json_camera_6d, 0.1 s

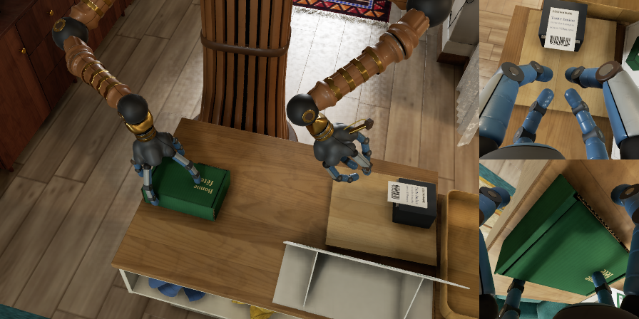R -224 50 1504, 23 67 71, 92 9 -38, 179, tips 0 -98 179, 102 0 179, 0 101 178, -98 0 179. L 340 23 1368, 64 52 56, 48 29 -83, 32, tips 0 26 178, 26 0 179, 0 -26 179, -26 0 179. Base. Camera 2119, 1 -62 -78
{"right": {"position": [-0.224, 0.050, 1.504], "rotation": [0.316, -0.741, 0.592, 0.920, 0.087, -0.382], "gripper": 0.179, "thumb": [0.000, -0.098, 0.179], "index": [0.102, 0.000, 0.179], "middle": [0.000, 0.101, 0.178], "ring": [-0.098, 0.000, 0.179]}, "left": {"position": [0.340, 0.023, 1.368], "rotation": [0.593, -0.802, 0.069, 0.484, 0.287, -0.827], "gripper": 0.032, "thumb": [0.000, 0.026, 0.178], "index": [0.026, 0.000, 0.179], "middle": [0.000, -0.026, 0.179], "ring": [-0.026, 0.000, 0.179]}, "base": [0.000, 0.000, 0.000]}

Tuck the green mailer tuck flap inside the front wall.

{"right": {"position": [-0.226, 0.047, 1.500], "rotation": [0.317, -0.742, 0.590, 0.925, 0.106, -0.364], "gripper": 0.172, "thumb": [0.000, -0.097, 0.179], "index": [0.098, 0.000, 0.179], "middle": [0.000, 0.093, 0.180], "ring": [-0.098, 0.000, 0.179]}, "left": {"position": [0.368, 0.041, 1.393], "rotation": [0.549, -0.835, -0.020, 0.337, 0.243, -0.909], "gripper": 0.032, "thumb": [0.000, 0.026, 0.178], "index": [0.026, 0.000, 0.178], "middle": [0.000, -0.026, 0.179], "ring": [-0.026, 0.000, 0.179]}, "base": [0.000, 0.000, 0.000]}
